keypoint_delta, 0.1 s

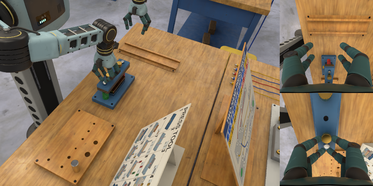R -91 665 674, 0 100 0, 90 0 -44, 21, tips 18 -18 131, 19 19 131, -19 9 128, -19 -10 128. L 29 611 974, 0 100 0, 91 0 -42, 66, tips 19 41 131, 19 -41 131, -19 -41 131, -19 41 131. Camera 803, 5 74 67, 100 -7 0

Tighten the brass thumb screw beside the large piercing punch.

R492500510526501506473501494t500506498i500490497m500500501r500500501 L500500500505501498497501502t500501500i500500500m500500500r500500500
